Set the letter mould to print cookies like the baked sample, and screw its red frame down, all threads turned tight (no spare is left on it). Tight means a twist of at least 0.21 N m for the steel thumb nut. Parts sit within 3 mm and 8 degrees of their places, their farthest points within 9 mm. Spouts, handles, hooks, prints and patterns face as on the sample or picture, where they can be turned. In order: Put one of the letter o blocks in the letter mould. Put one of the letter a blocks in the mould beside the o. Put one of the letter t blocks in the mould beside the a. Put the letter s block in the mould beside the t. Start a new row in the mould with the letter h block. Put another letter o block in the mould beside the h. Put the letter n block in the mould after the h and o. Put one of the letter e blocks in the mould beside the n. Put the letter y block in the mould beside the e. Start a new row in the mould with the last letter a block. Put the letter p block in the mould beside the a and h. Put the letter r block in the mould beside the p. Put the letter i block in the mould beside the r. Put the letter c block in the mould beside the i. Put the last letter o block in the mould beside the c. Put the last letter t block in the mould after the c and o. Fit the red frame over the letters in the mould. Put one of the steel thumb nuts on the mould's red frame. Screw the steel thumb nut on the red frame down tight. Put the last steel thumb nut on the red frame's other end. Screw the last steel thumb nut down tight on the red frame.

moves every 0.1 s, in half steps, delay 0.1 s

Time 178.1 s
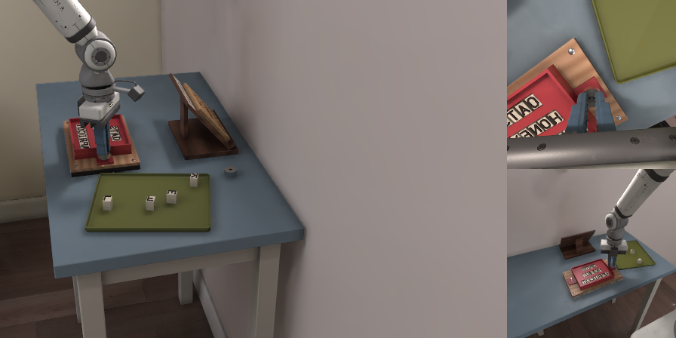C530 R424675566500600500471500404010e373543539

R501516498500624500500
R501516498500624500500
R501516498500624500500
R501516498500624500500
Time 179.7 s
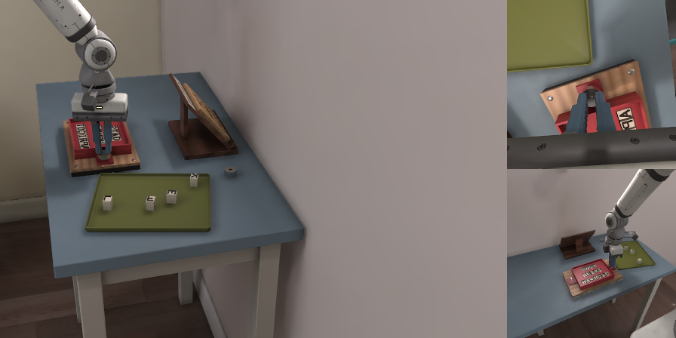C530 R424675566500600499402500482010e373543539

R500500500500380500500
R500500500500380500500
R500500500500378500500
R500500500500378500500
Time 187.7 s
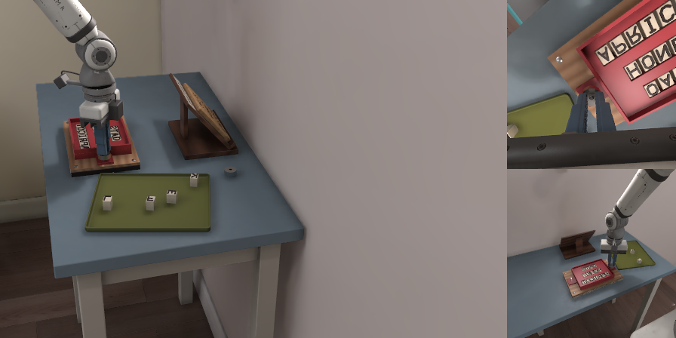C530 R424675566500600499508501600010e373543539

R500504500500460500500
R500502500500486500500
hold
hold
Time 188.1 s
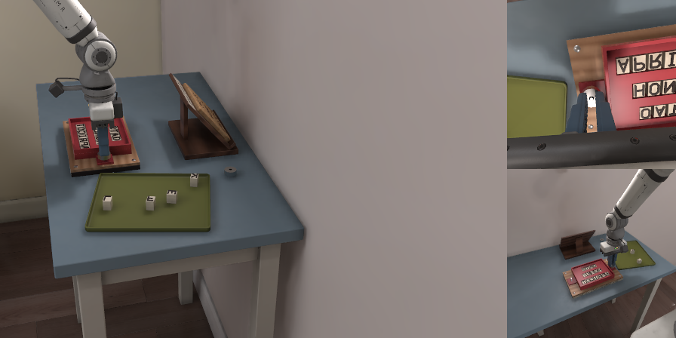C530 R424676566500600499473500596010e373543539

R498510499500528500500
R498516499500560500500
R498516499500590500500
R498516499499606502500
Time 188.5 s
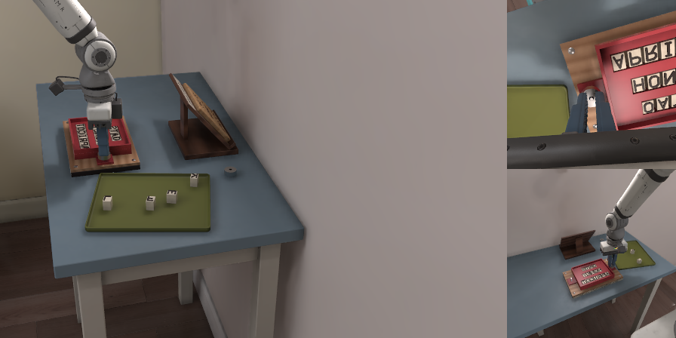C530 R424676566500600500493500600010e374543539

R498516499499588502500
R498516499500560500500
R500516500500546500500
R500516500500544500500
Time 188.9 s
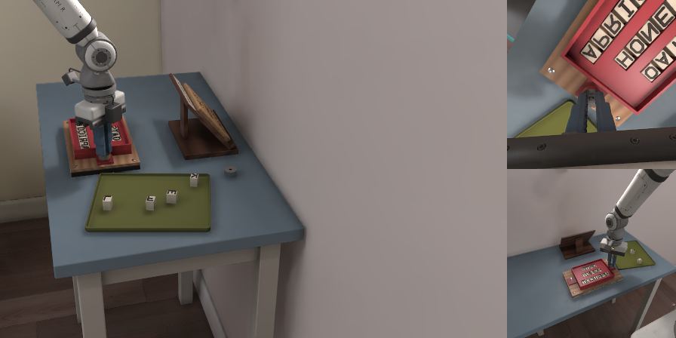C530 R424676566500600500550500586010e374544539

R500516500500542500500
R500516500500548500500
R500516500500576500500
R500516500500600500500
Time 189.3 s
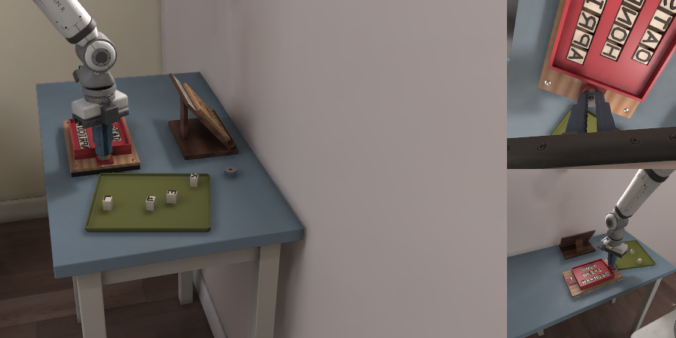C530 R424676566500600499575501567010e374544539

R500516500500586500500
R500516500500560500500
R500516500500546500500
R500516500500544500500
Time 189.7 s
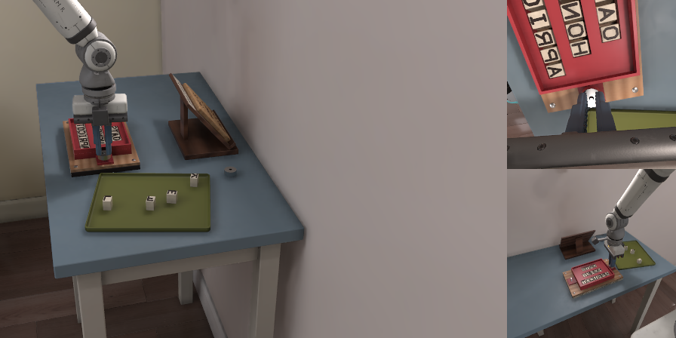C530 R424676566500600500599500515010e374544539

R500516500500542500500
R500516500500548500500
R500516500500576500500
R502500501500488500500
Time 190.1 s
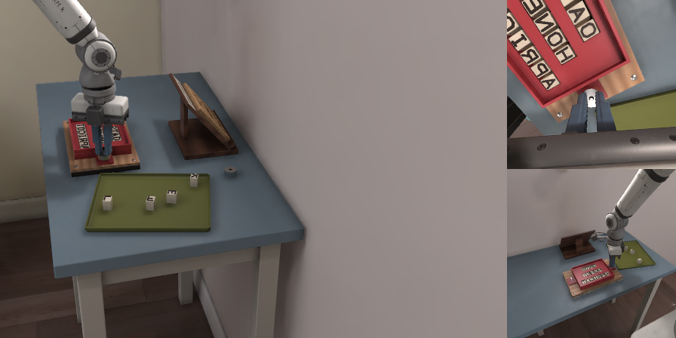C530 R424676566500600500599500484010e374544539

hold
hold
hold
hold
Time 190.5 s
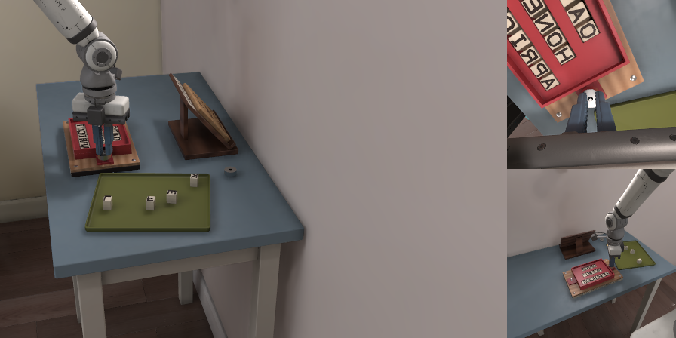C530 R424676566499600500599500490010e374544539

R500494500500482500500
R498490499500460500521
R500492500500438500500
R500498500500424500500
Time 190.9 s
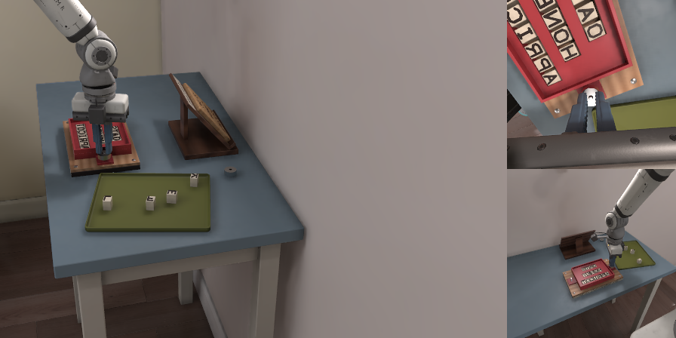C530 R424675566500600500600500499010e373543538

R503500497500430500500
R502500494500446500500
R502500494500470500500
R501500498
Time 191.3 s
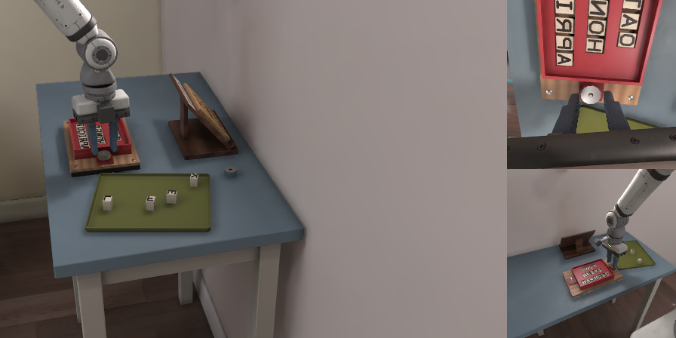C530 R424674565499600500587501550031e373543538

hold
hold
R500502500500518500500
R500506500500534500500
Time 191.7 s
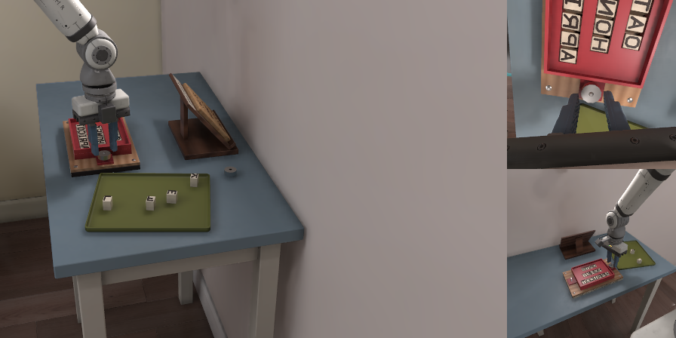C530 R424674565499600500585501553031e373543538

R498510499500526500500
R499512497500510500500
R500512500
R500510500500500500481
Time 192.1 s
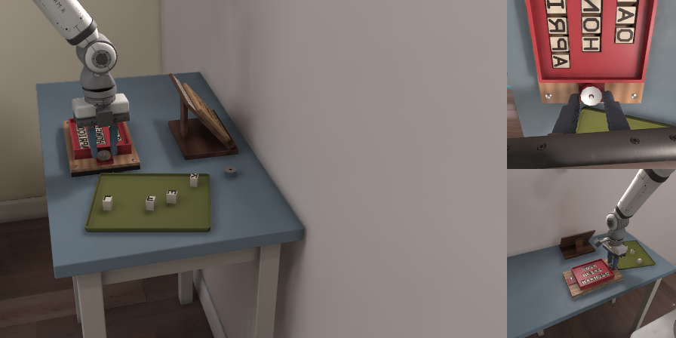C530 R424676565499600500592501539031e374544539

hold
hold
R500500500
hold
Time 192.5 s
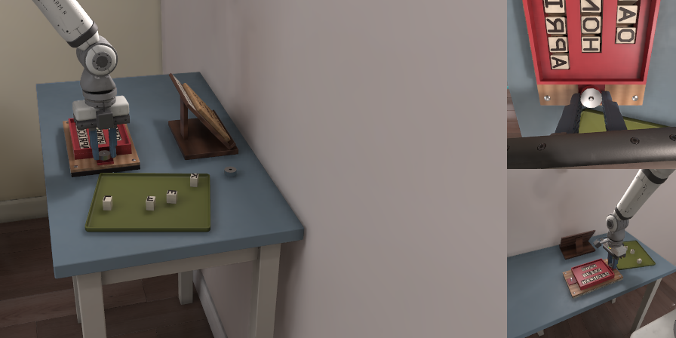C530 R424677565499600500592501539026e375544539

hold
R500500500500504500500
R500500500500508500500
R500500500500512500500
R500500500500512500500
R500500500500510500500
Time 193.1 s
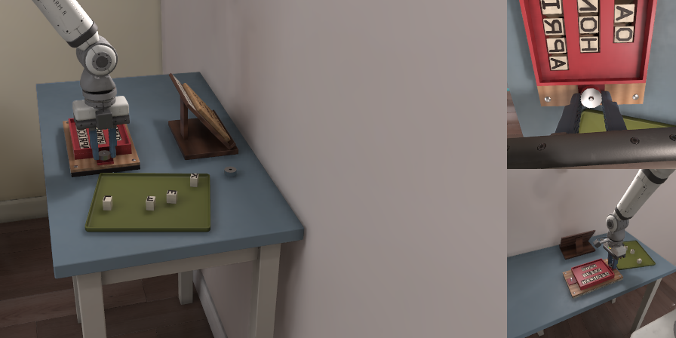C530 R424677565499600500593501536026e375544539

hold
hold
R500500500500504500510
R500500500500502500505
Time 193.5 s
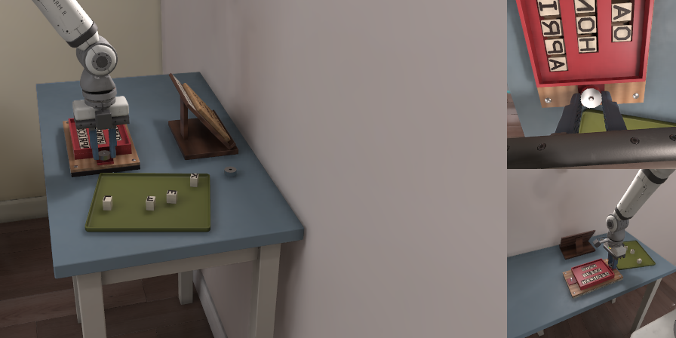C530 R424677565499600500594501534026e375544539

hold
hold
R500498500
R500492500
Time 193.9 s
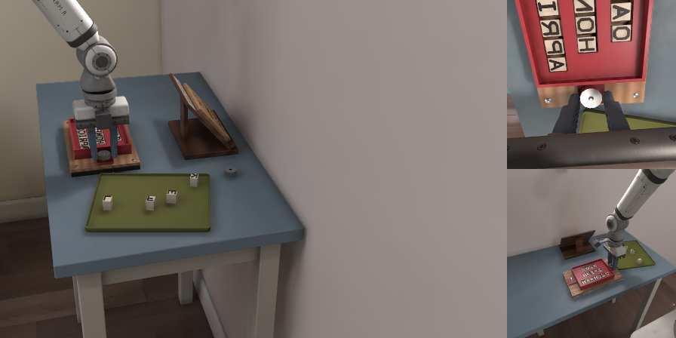C530 R424678565499600500594501533031e375544539

R501486498
R508478496
R519472491500502500505
R545472483
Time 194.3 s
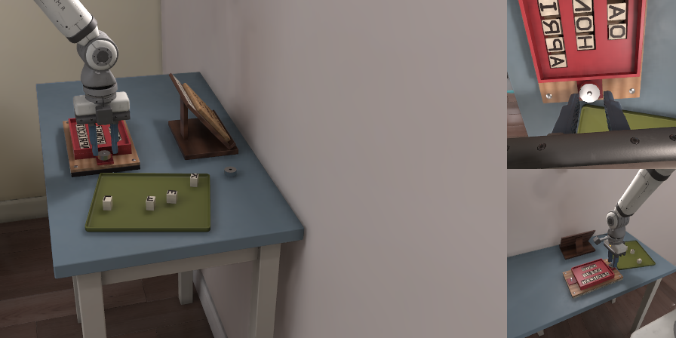C530 R425674564500600500594501533031e373543538

R574478473
R605488468499502502500
R625496470500504500500
R634500480
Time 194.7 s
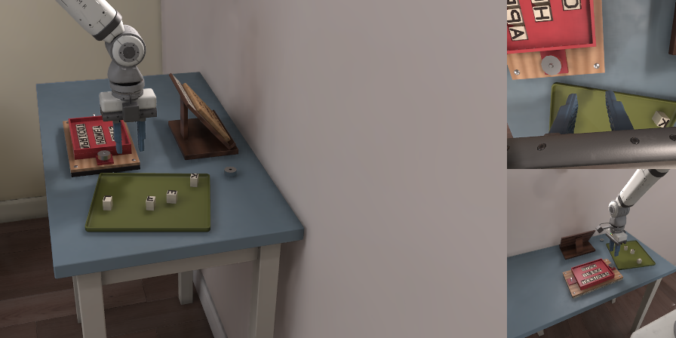C530 R443670559499600500595501531036e379545536

R637502491500504500500
R641504505
R640510515499502497500
R624518525499502497500
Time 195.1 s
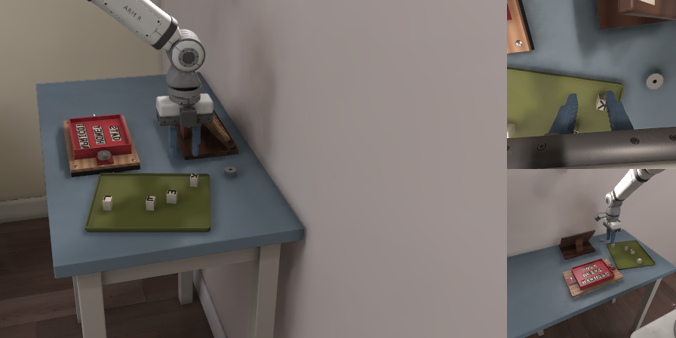C530 R473671558498600500596502529036e397558536

R602526528
R572530525501502498500
R545530518
R520524510
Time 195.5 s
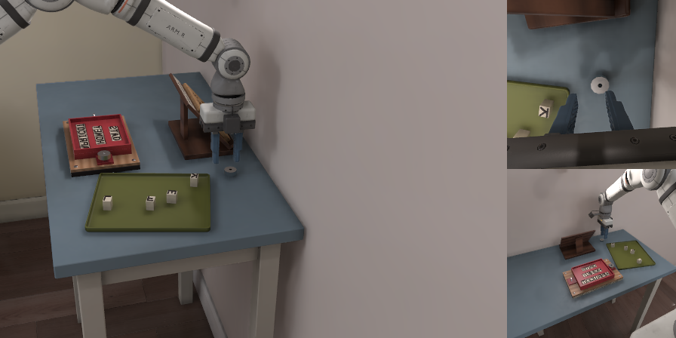C530 R492676563498600499596502527036e412574540

R505516504
R499508502
hold
R500500500
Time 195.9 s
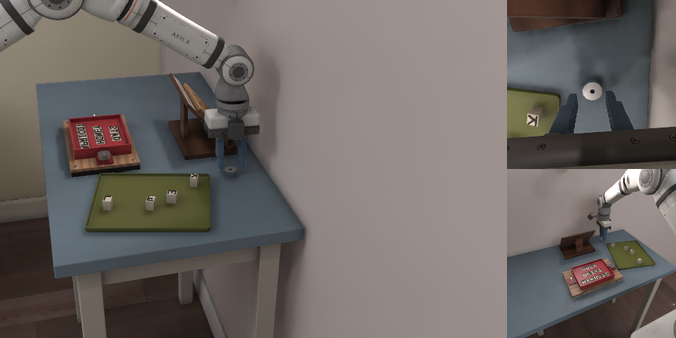C530 R494679564499600500596501527036e415578541

hold
hold
hold
R499502504
R499506508500498500500
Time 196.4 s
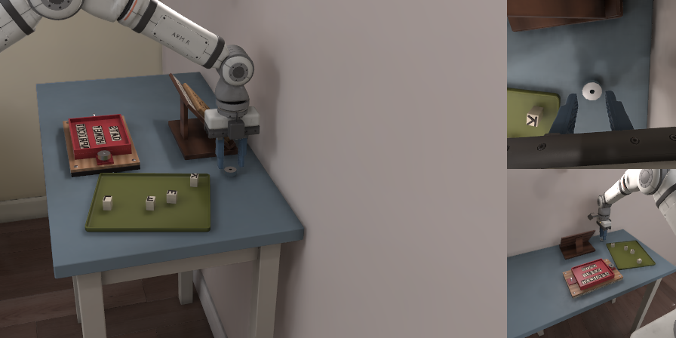C530 R494679564499600500596501527036e415578541

R500510506
R499512502500498500500
R500512500
R500512500
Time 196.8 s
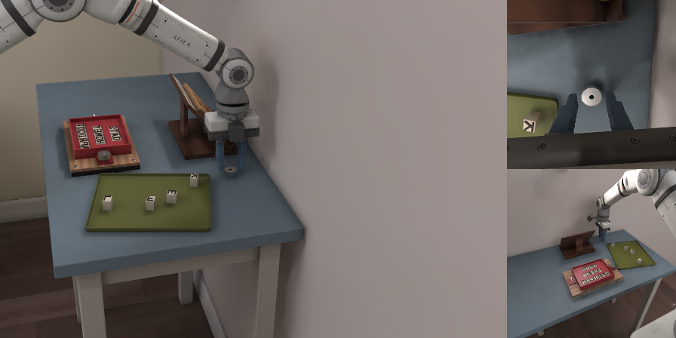C530 R494682565499600500596501529036e415579542

R500510500
R500508500
R500504500
hold
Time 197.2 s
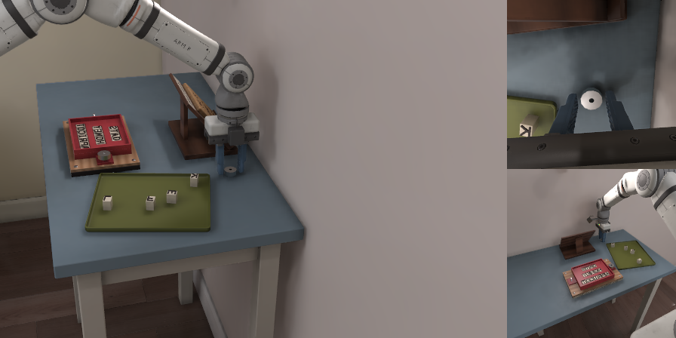C530 R494684565499600500596501529036e416580542

R498500499500500500482
hold
hold
hold
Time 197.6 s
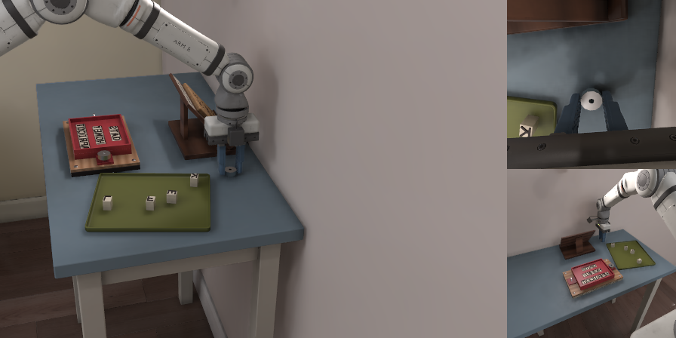C530 R494684565499600500596501529027e416580542

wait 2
R500490500
R500478500
R494462500
R484450499500498500500
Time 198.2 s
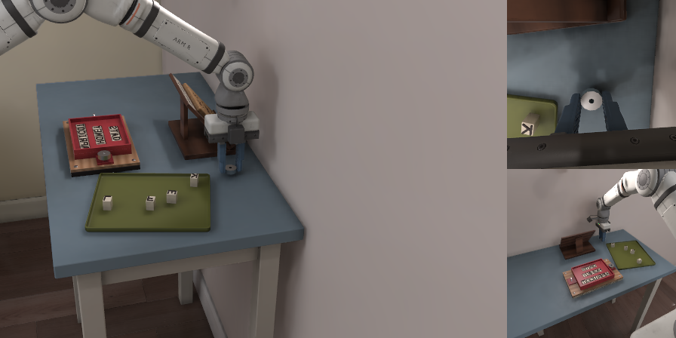C530 R494682565499600500596501529027e415579542

R456442501500496500500
R430440503500494500500
R400442510500490500500
R381452517499488502500
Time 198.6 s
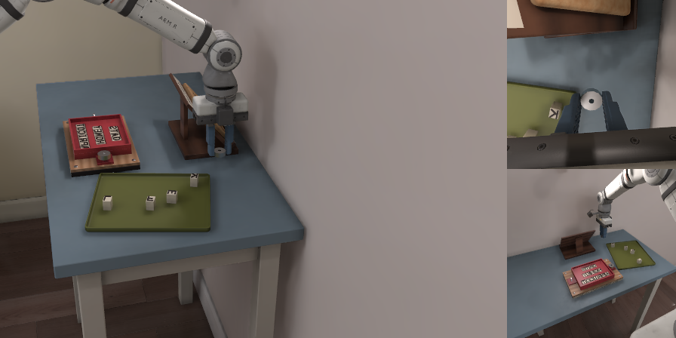C530 R485671565500600500595500531027e407568540

R374468525499488502500
R376482532499486502500
R380492542499486502500
R385496552499488502500
